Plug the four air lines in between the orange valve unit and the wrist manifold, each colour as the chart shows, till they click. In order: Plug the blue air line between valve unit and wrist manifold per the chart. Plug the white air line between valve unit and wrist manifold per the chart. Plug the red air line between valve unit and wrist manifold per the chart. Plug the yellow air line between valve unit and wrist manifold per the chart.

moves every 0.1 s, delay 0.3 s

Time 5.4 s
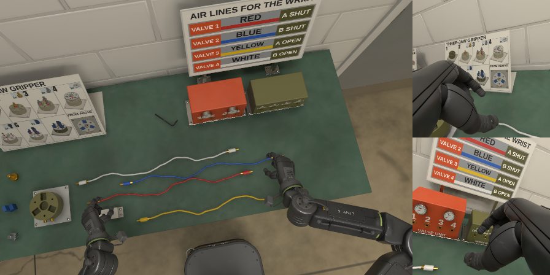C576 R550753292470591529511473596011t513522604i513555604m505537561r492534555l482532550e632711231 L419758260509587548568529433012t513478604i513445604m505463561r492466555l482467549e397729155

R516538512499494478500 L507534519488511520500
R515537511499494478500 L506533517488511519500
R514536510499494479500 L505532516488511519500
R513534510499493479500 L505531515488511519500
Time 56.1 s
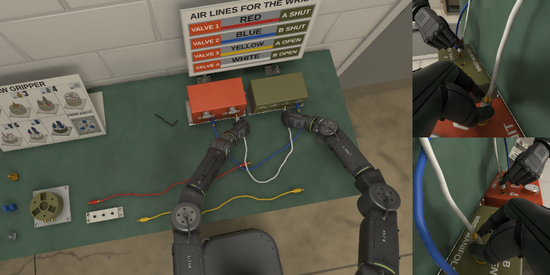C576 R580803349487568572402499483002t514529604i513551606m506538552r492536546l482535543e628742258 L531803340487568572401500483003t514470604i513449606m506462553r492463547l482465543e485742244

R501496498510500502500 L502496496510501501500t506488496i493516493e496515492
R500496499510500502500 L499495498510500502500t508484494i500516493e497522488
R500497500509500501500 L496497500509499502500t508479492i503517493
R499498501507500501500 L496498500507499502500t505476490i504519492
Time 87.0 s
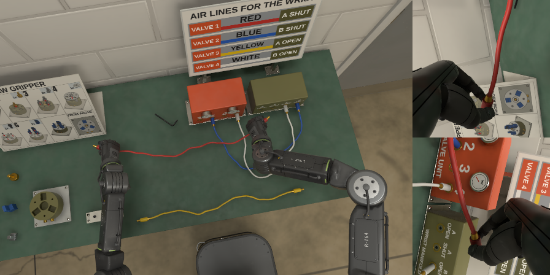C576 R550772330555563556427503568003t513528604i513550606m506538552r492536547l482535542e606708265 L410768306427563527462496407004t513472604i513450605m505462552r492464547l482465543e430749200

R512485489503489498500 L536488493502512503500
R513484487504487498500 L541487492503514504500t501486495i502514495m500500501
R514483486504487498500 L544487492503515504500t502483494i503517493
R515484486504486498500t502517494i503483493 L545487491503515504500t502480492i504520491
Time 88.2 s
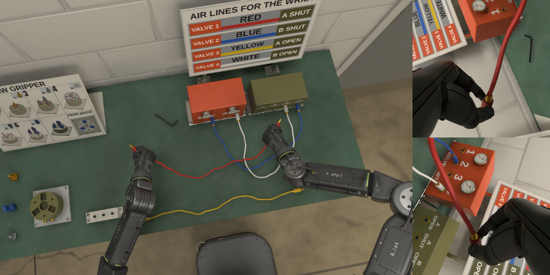C576 R560760321532552579407502536003t513528604i513549606m506538552r492536547l482535542e631700254 L445758301439552560429497430003t513471604i514450605m505462553r492464547l482465543e427750193

R516496488504486500500t501514495i502485494 L548498494503516501500
R516498489504486500500t502517494i503483493 L548500494503516501500
R515502490503486500500t501514495i502486495 L548503495503515501500t503481492i503521490
R515506492503486500500 L548507497503515501500t502484494i502518492m500500499
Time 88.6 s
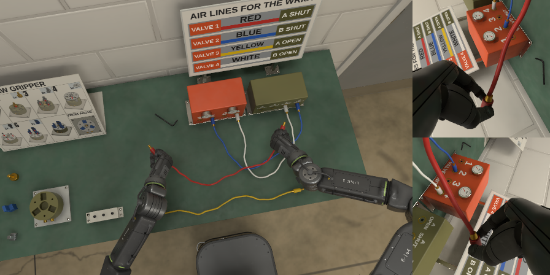C576 R564757317520549585402501522003t513528604i514550606m506538552r492536547l482535542e642703247 L460756299450549571418498443003t513471604i514450605m505462553r492464547l482465543e428751193

R514511494502486501500t502514495 L547512499503515500500t502489496i502513495
R514516497502486501500t503514496 L547518502502515500500i502513495
R513525501501487501500 L544526506502515499500t501486496i502514495
R511533505501488500500 L540533511501514499500t501487496i502513495
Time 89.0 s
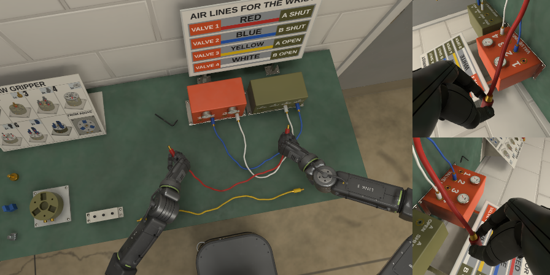C576 R568758315506545589400501506003t512528604i513550606m506538552r492536547l482535542e649706241 L476758298461546580409498458003t513472604i513450605m505462552r492464547l482465543e431754196

R508542512500489500500 L534541517500512499500t502484494i503515494m500500501
R506548519498491500500 L527547523498510499500t502481493i503518493
R503552525496493500500t502516494i503484494 L519551528496508499500t502479492i504521491
R500553530494495499500t502519493i503482493 L512553532494506498500t503476490i505523489
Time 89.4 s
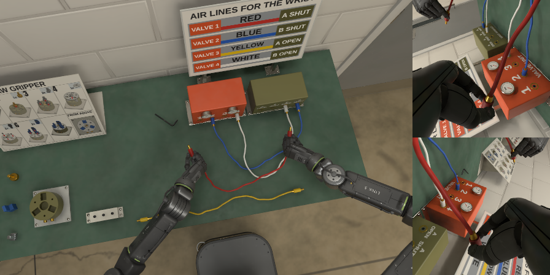C576 R572767316491544589400500491003t513528605i513550606m506538552r492536547l482535542e651715238 L492768302476544586404500474004t514472604i513450605m505462552r492464547l482465543e436758200

R497552533492497499500t503521491i504479490 L505551535492504498500t503474488i506526487
R495548535490498498500t503524490i505476489 L500548536490503498500t503473487i506527486
R493541534489499498500t503526488i505474487e457527524 L496542535489502498500
R493534533488500498500t503529486i506472485e455520525 L494535533488501498500
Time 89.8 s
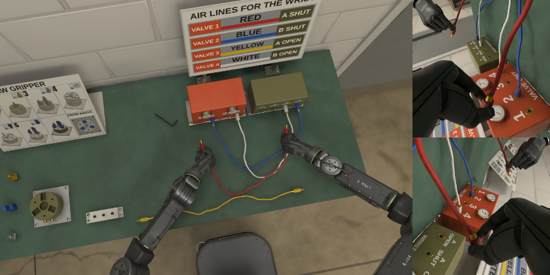C576 R572782324486548587401500484003t513528604i513550606m506538552r492536547l482535542e645731240 L498782310483548586402500481003t514472604i513450605m505462553r492464547l482465543e442758208

R493527529489500498500e456514523 L492526530489499498500
R494521525490501498500t503528486 L492519526490499498500
R494514520491501498500 L494513521491499499500
R496510515493501498500 L496509515493500499500
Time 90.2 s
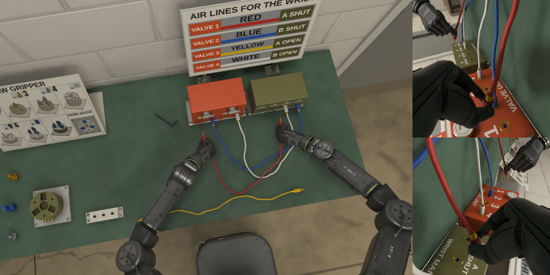C576 R571796335485559580402500482002t513529604i513550606m506538552r492536547l482535542e632739248 L498797321487559580401500484003t514471604i513450605m505462553r492464547l482465543e448750221

R497506510495500499500 L498506510494500499500
R498503506497500499500t503525489i505474487 L499504506t502477490i505525488
R498501503t502522490i504477489 Lt500485494i503517493m500500499
Rt501514495i503485494 Lt500489496i502513495
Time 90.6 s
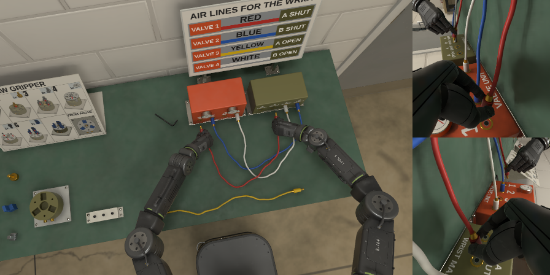C576 R569802342487567573402500482002t513529604i513550606m506538552r492536547l482535542e622740253 L496802329487567573401499483003t514471604i513450605m505462553r492464547l482465543e455748227

Rt501513496i502486495
hold
Lm500500501
hold
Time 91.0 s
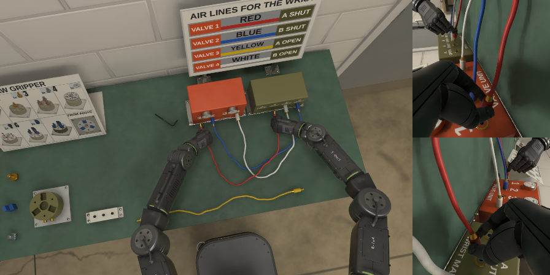C576 R569803343487568572402500482003t513528604i515550606m506538552r492536547l482535542e620740254 L496803330487568572401500483004t513472604i513450605m505462552r492464547l482465543e457748228

hold
hold
R499498498 L499499498
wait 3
R499499501t502514495 L500498500
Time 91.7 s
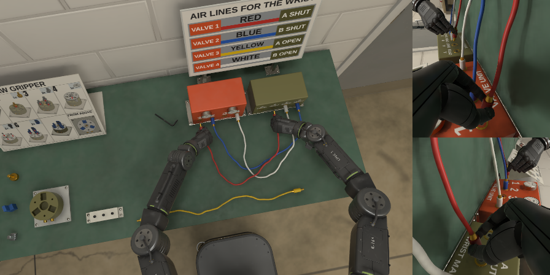C576 R569803343487568572402500482003t513528605i514550606m506538552r492536547l482535542e620740254 L495803330487568572401500483004t513473604i513450605m505462553r492464547l482465543e457748228

R498499503 L501498503
R497499505 L501498505
R497499506 L501498506
R498499506 L499498506
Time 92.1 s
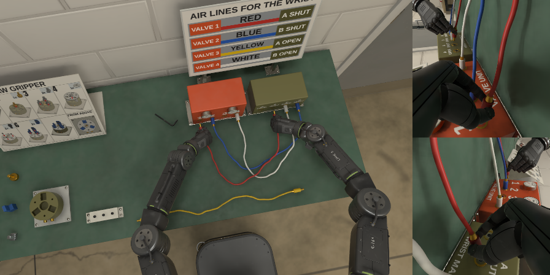C576 R569803343487568572402500482003t513528604i514550606m506538552r492536547l482535542e619740254 L495803331487568572401499483004t513473604i513450605m505462553r492464547l482465543e458748229

R498499506 L499498506
R498498504501500500500 L499498504501500500500
R498498502503500501500 L499497502503500500500
R499497500505500501500 L499497500505500501500
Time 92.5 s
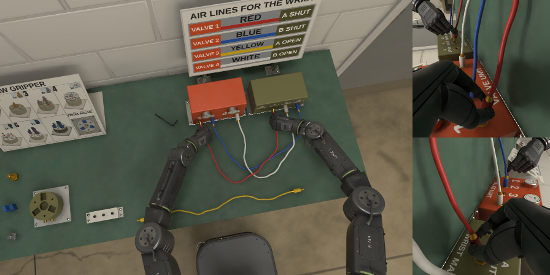C576 R568803346487568572402500482003t513528604i514550606m506538552r492536547l482535542e615740255 L495803333487568572401500483004t513473604i513450605m505462553r492464547l482465543e461748230

R500497499507500501500 L499496498508500501500
R501496498509500501500 L499496498509499502500
R501496498510501502500 L499496498510499502500
R500496499509501502500 L499497499509500502500
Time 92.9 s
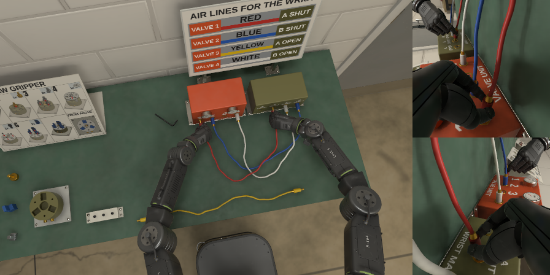C576 R568803347486565575402500482003t514528604i514550606m506538552r492536547l482535542e615742255 L495803334487565575401500483004t513473604i513450605m505462553r492464547l482465543e462749230

R501498500508501502500 L498498499508500501500t500484495i503516494
L498498500t500482493i503518492
Rt502517494i502483493 Lt501479492i504521491
R500498500t503520492i503480491 Lt501477490i504524488
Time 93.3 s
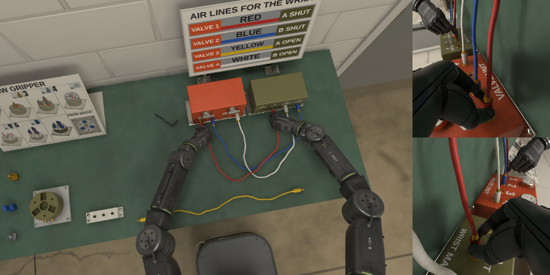C576 R568802347485556581401499483003t514528604i514550606m506538552r492536547l482535542e617744253 L495802334486557581401500483004t514472604i514450605m505462553r492464547l482465543e461752228

Rt503522491i503477490 Lt501474488i505526486
Rt503525489i505476489 Lt502473487i505527485
Rt503528487i506473487
Rt503529486i506472486 Li504527486
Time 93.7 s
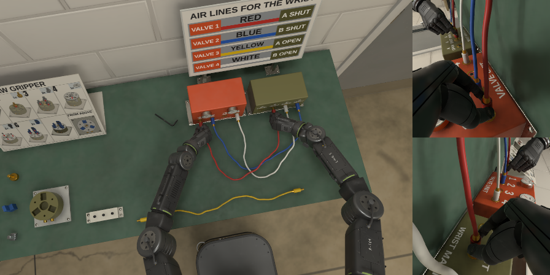C576 R568802347485555582401499483003t515528604i513550606m506538552r492536547l482535542e617745252 L495802335486555582401500483003t513472604i514451605m505462553r492464547l482465543e461753227

Ri506472485
R501499500t502528486
R501499502 L500498501
R500499504 L499498503
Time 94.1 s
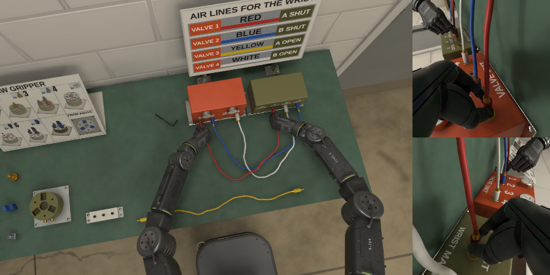C576 R568802347485555582402499483002t515529604i513550606m506538552r492536547l482535542e617745252 L495802335486555582402500483003t513471604i514451605m505462553r492464547l482465543e461753227

R500498506 L499498505
R499499507 L498498507
R499499508 L498498509
R499499509 L498498509
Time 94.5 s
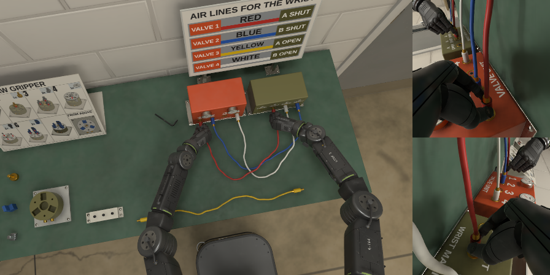C576 R568802348485555582402499483002t515529604i513550606m506538552r492536547l482535542e616745253 L494802335486555582402500483003t513471604i514450605m505462553r492464547l482465543e462753228

R499498510 L498498509
R499499511 L498499510
R499500511 L498500510
Rt498527487i506471485
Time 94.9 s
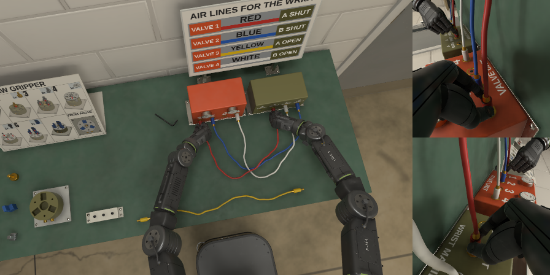C576 R568801349485555582402499482001t516530604i513550606m506538552r492536547l482535542e612745254 L494801336486555582401500483002t514471604i514450605m505462553r492464547l482465543e466752229

R499501506 L498500506
R500500501 L499499500
R501500498t499526487i506470484 L500499498
R501500495 L500499495
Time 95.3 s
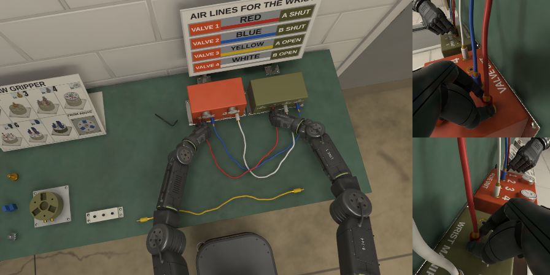C576 R568801351485555582402499482001t518530604i513550606m506538552r492536547l482535542e608745255 L494801338486555582401500483003t515471604i515450605m505462553r492464547l482465543e468752231

R502500494 L501499493
R502500493 L501499493t502474488i504528485
L501499493
R501499494
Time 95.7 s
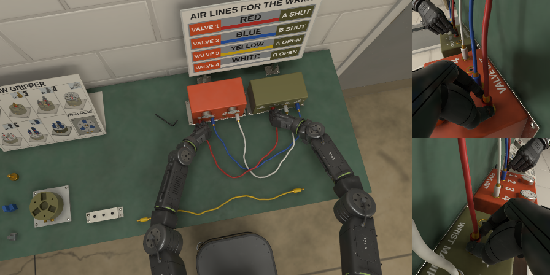C576 R568801350485555582401499483002t517529604i513550606m506538552r492536547l482535542e613745254 L494802337485555582402500482002t514471604i514450605m505462553r492464547l482465543e465753229

hold
hold
hold
R501499496t501514495i503484494 L501498496t502486495i502515494
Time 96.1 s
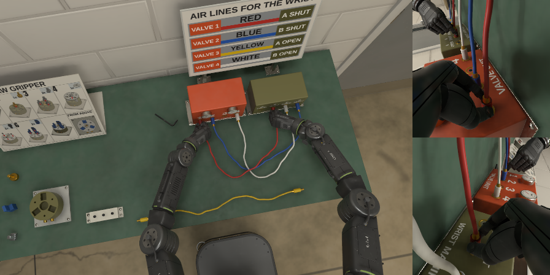C576 R568802350485555582401499483002t516529604i513550606m506538552r492536547l482535542e615745253 L494802337485555582402500482003t512471604i514450605m505462553r492464547l482465543e463753228

R501497497t501500500i500499500 L500496497t501500500i500501500
R502491491499500499500t500499500i500501500 L501489491t500501500i500499500
R503483484t500499500i500501500 L501482483499499500500t500501500i500499500
R505474474497502499500t500498499i500501499 L500475472497498500500t500501499i500499499
R507469467496504499500t500496500i500503500m500500501r500500501l500500501 L499471464495496499500t500504500i500496500m500500501r500501501l500501501e454484482
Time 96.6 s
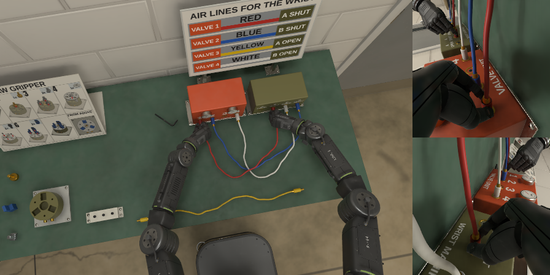C576 R568801350485555582401499483004t516528604i513552606m506538552r492536547l482535542e616745253 L494802337486555582402500483005t513473604i514449606m505462553r492464547l482465543e463753228

R508468462495510499500t498491500i499508499m500499504r500500503l500499503 L492470456494491499500t500508500i499492500m500500503r500502503l500500502
R510469458494515499500m500498505r500499503l501497503 L482469450494484499500t500507501m500500505r500501505l500501503
R512473458494520500500t498495501i500504500m500499506r500498505l500499503 L470471450495478499500m500500505
R515479461494523500500t498499500m500500505r500499503 L462475454496474499500m500500505r500500502l501502504
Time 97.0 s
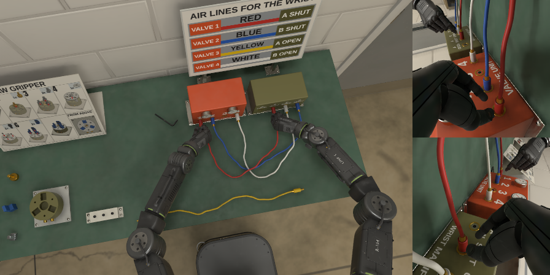C576 R570794343489557581401500486008t516525604i513554606m506537553r492536547l482535543e630735250 L494794329483558580402499480009t512475604i514446605m505462553r492465548l482465543e449748223

R518485467494526500500m500501504r500500503l500500501e501438506 L458481459496473499500m500501504r500500502e487513472
R519489472494527499500t499500500m500500502r500500502l500500501e499457502 L457486463496472499500m500500502l500501503e488514467
R519492476494527498500m500500502l500500501e501474499 L458490465496472499500m500500501r500500502
R517494477494527498500r500500502l500500501e504489497 L458492466497473499500m500500501l500500501
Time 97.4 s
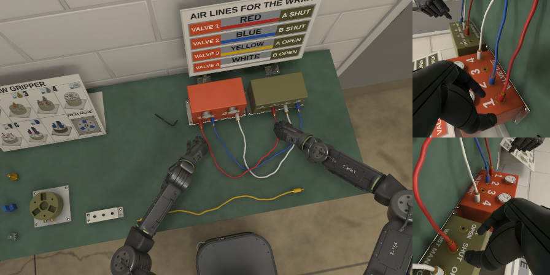C576 R574785329507562578400500510016t513519604i513560606m506536561r492534553l482533547e637712252 L483786312465563569410499456017t512481604i513440605m505463560r492466553l482467548e440755208

R515495478495526499500r500500502l501499503e504499497 L459493467497473500500r500500501
R513495479496526499500e506507496 L459494469497473500500r500500501
R512497480496526499500e505513496 L460496471497473499500
R512498482496526500500e502517498 L461498472497473499500
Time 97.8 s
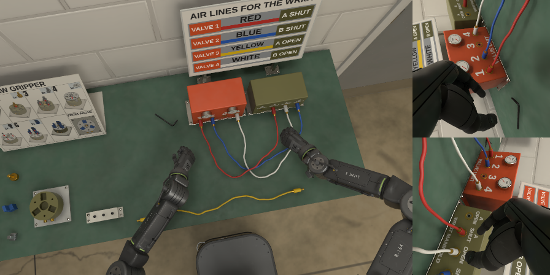C576 R579783322527566570406501535016t513519605i513560606m506536562r492534555l482533548e638706250 L472783303450566556424498435017t512481604i513440605m506463562r492466554l482468550e436758199

R511499483497526500500 L462499474497473499500
R511499485497526500500 L463500475497473499500
R510501486498526500500 L465501477498472499500
R509502488498526500500 L468503478498472499500
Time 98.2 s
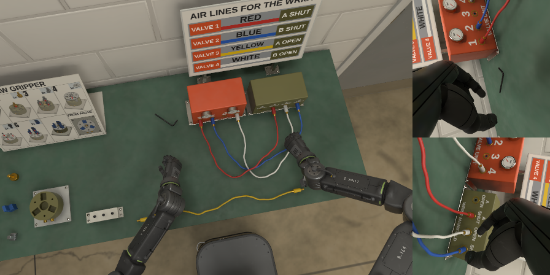C576 R584782315547569555422504562016t513519605i513560606m506536563r492534556l482532550e640711249 L457782292437569536448496415017t512481604i513440605m506463562r492466555l482467550e435759193

R507503490499524500500 L474503483498475499500
R505504492499520500500e483501511 L484501491500480499500e539536500
R503504495499516500500e484498511 L488503493500484500500e567554499
R502503497499512500500 L492506493499487500500e581558499
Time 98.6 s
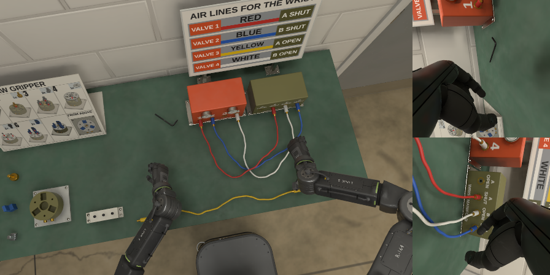C576 R587783311559570540440505580016t513519605i513560606m506536563r492534556l482532550e637713252 L448782286431570518471496404017t512481604i513440605m506463562r492466555l482467550e435760191

R502502498500508500500 L492509491497489500500e566540499
Le541521501
R500500499500502500500
R499500499 L499502497499499501500
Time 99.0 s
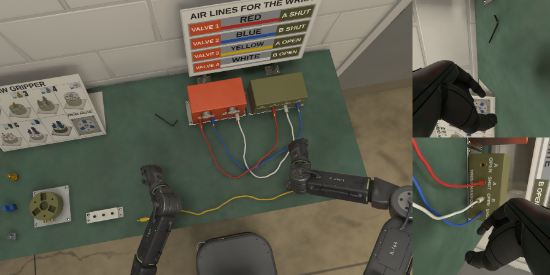C576 R589784310565571528455506589016t513519605i513560606m506536563r492534556l482532550e633713254 L444783284430571506488496401017t512481604i513440605m506463562r492466555l482467550e455775191

hold
hold
hold
hold
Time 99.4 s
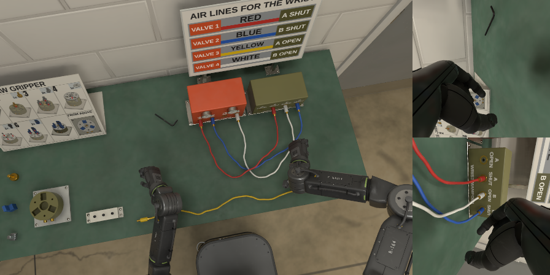C576 R589785309565571527457506590016t513519605i513560606m506536563r492534556l482532550e632713255 L443784283430571502492494400017t512481604i513440605m506463562r492466555l482467550e460777191

R501499499 L500500499
L500501499
R501500499
hold
hold
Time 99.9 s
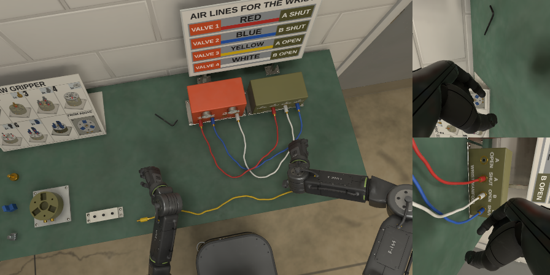C576 R589785309565571527457506590016t513519605i513560606m506536563r492534556l482532550e632713255 L443785283429571502492494401017t512481604i513440605m506463562r492466555l482467550e460777191

R500499499
hold
B499500500
B491502500
R500499499 B476506500
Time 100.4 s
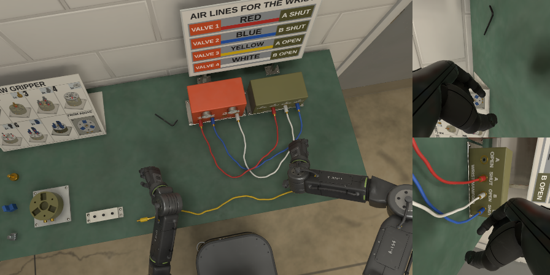C576 R589785309565571527457506590016t513519605i513560606m506536563r492534556l482532550e632713255 L443785283429571502492494401017t512481604i513440605m506463562r492466555l482467550e460777191

B461510500
B450513500
B444514500
B444515500
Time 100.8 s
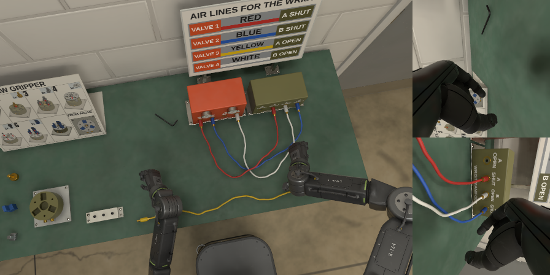C576 R589786303565571526457506590016t513519605i513560606m506536563r492534556l482532550e632713246 L443786276429571501492493401017t512481604i513440605m506463562r492466555l482467550e459778181

B450513501
B461510501
B475506500
hold
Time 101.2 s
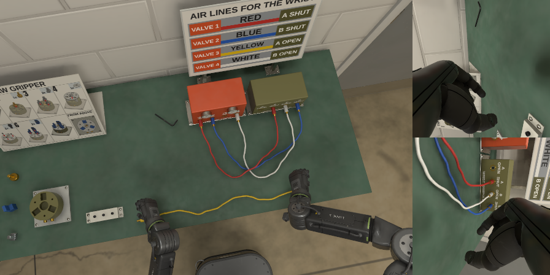C576 R586784275565571527457505590016t513519605i513560606m506536563r492534556l482532550e630713223 L440784248429571502492494400017t512481604i513440605m506463562r492466555l482467550e457777159

hold
hold
hold
hold
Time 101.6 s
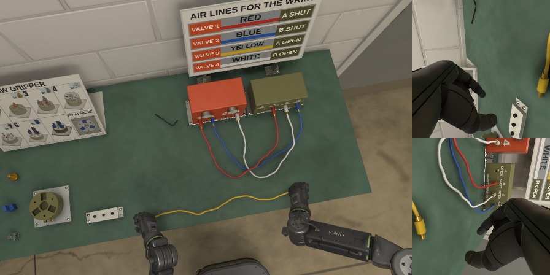C576 R586785271565571527457506590016t513519605i513560606m506536563r492534556l482532550e629713217 L440785244429571502492494400017t512481604i513440605m506463562r492466555l482467550e457777153

L500497495
hold
hold
hold
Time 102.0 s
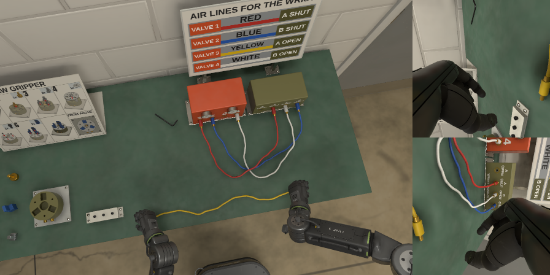C576 R586785272565571527457506590016t513519605i513560606m506536563r492534556l482532550e630713217 L440785245429571502492494400017t512481604i513440605m506463562r492466555l482467550e457777153

hold
hold
hold
R500507498 L500507499e515512501
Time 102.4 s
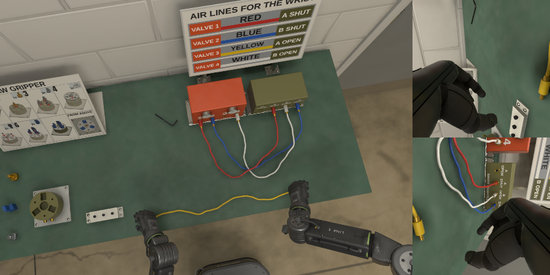C576 R586785272565571526457506590016t513519605i513560606m506536563r492534556l482532550e629713217 L440785245429571501492494401017t512481604i513440605m506463562r492466555l482467550e457777153

R500517499 L501517499e523515499
R501530499 L501530500e524516494
R501538500 L502538500
R501545499501500500500 L502545499
